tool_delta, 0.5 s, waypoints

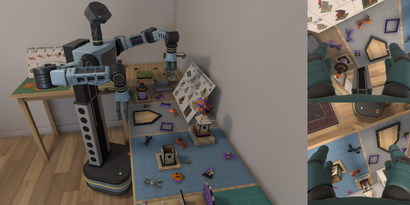R -149 542 842, 3 97 25, 12 -26 96, 112, tips 19 -66 131, 19 66 131, -19 66 131, -19 -66 131. L 103 495 1187, 0 100 0, -26 0 -97, 112, tips 19 66 131, 19 -66 131, -19 -66 131, -19 66 131. Base. Camera 1636, -1 52 86, 100 1 0

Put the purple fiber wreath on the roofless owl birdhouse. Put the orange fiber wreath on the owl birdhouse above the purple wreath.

R429549610485502426500t500500500 L500500500500500500500 B500500500
